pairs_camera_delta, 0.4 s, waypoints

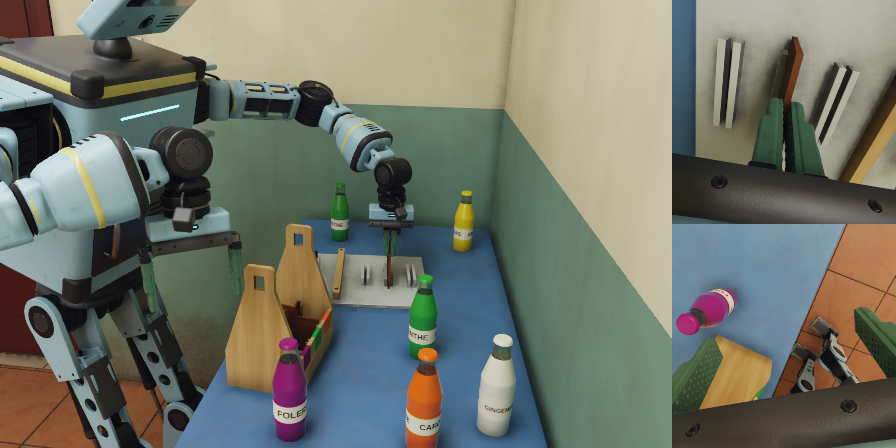R -205 103 863, 4 97 25, -91 14 -40, 110. L 138 70 1522, -1 93 36, -100 -3 5, 5. Base. Camera 697, 1 -94 -35

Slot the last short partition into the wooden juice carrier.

R: position x=+1 y=-1 z=+0 | L: position x=+0 y=-11 z=-4 rotation rx=-0.5 ry=-0.5 rz=-0.1 grip=-4 | base forward=+1 left=+0 turn_left=+0.0
